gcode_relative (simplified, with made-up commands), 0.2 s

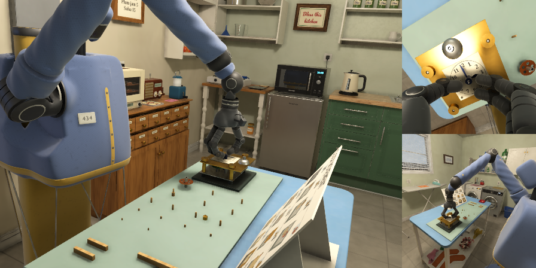R 603 203 93, 0 -1 -100, -39 -92 1, 22, tips 0 -23 158, 15 22 160, -15 21 160. Base. Camera 1141 -782 472, -53 81 -26, 82 57 8

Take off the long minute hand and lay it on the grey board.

G91 G1 X0.0 Y0.0 Z0.0 A0.0 B0.0 C0.0 S14.3
M100 (thumb) 0.0 4.2 0.2
M100 (index) 0.0 -4.9 -0.1
M100 (middle) 0.0 -5.1 0.1
